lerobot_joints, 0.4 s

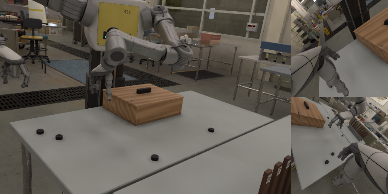R joints 81 115 -127 113 -27 31 81, 380 -480 212, 0 0 -100, 57 82 0, 69, tips 12 8 134, 26 93 136, 7 94 136, -11 44 71. L joints 66 10 -60 91 99 -92 -67, 455 -141 183, 1 3 -100, 92 39 2, 104, tips 9 10 133, 25 -112 135, 7 -112 135, -11 -43 71. Torso joints 795. Base. Camera 1530 -373 529, -89 36 -30, 34 93 10
{"right_j1.pos": 80.7, "right_j2.pos": 115.1, "right_j3.pos": -127.0, "right_j4.pos": 112.9, "right_j5.pos": -27.2, "right_j6.pos": 31.4, "right_j7.pos": 81.3, "right_grip.pos": 67, "right_thumb_x.pos": 11.6, "right_thumb_y.pos": 8.2, "right_thumb_z.pos": 133.9, "right_index_x.pos": 25.7, "right_index_y.pos": 93.2, "right_index_z.pos": 135.7, "right_middle_x.pos": 7.2, "right_middle_y.pos": 93.6, "right_middle_z.pos": 135.7, "right_ring_x.pos": -10.7, "right_ring_y.pos": 43.7, "right_ring_z.pos": 71.4, "left_j1.pos": 66.1, "left_j2.pos": 10.2, "left_j3.pos": -59.5, "left_j4.pos": 90.8, "left_j5.pos": 98.8, "left_j6.pos": -92.3, "left_j7.pos": -67.5, "left_grip.pos": 100, "left_thumb_x.pos": 8.8, "left_thumb_y.pos": 9.9, "left_thumb_z.pos": 133.1, "left_index_x.pos": 25.3, "left_index_y.pos": -112.1, "left_index_z.pos": 134.9, "left_middle_x.pos": 7.1, "left_middle_y.pos": -112.3, "left_middle_z.pos": 135.3, "left_ring_x.pos": -10.8, "left_ring_y.pos": -43.4, "left_ring_z.pos": 71.3, "t1.pos": 794.5, "forward.pos": 0.0, "left.pos": 0.0, "turn_left.pos": 0.0}

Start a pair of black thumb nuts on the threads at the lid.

{"right_j1.pos": 80.7, "right_j2.pos": 115.1, "right_j3.pos": -127.0, "right_j4.pos": 112.9, "right_j5.pos": -27.3, "right_j6.pos": 31.4, "right_j7.pos": 81.4, "right_grip.pos": 66, "right_thumb_x.pos": 12.1, "right_thumb_y.pos": 7.9, "right_thumb_z.pos": 133.9, "right_index_x.pos": 25.7, "right_index_y.pos": 93.0, "right_index_z.pos": 135.6, "right_middle_x.pos": 7.2, "right_middle_y.pos": 93.5, "right_middle_z.pos": 135.8, "right_ring_x.pos": -10.7, "right_ring_y.pos": 43.7, "right_ring_z.pos": 71.5, "left_j1.pos": 63.2, "left_j2.pos": 13.7, "left_j3.pos": -58.5, "left_j4.pos": 91.1, "left_j5.pos": 95.8, "left_j6.pos": -87.8, "left_j7.pos": -62.5, "left_grip.pos": 74, "left_thumb_x.pos": 11.7, "left_thumb_y.pos": -6.0, "left_thumb_z.pos": 134.1, "left_index_x.pos": 25.2, "left_index_y.pos": -96.2, "left_index_z.pos": 135.9, "left_middle_x.pos": 7.0, "left_middle_y.pos": -97.4, "left_middle_z.pos": 135.3, "left_ring_x.pos": -10.8, "left_ring_y.pos": -43.4, "left_ring_z.pos": 71.4, "t1.pos": 794.5, "forward.pos": -0.1, "left.pos": 0.2, "turn_left.pos": 0.0}
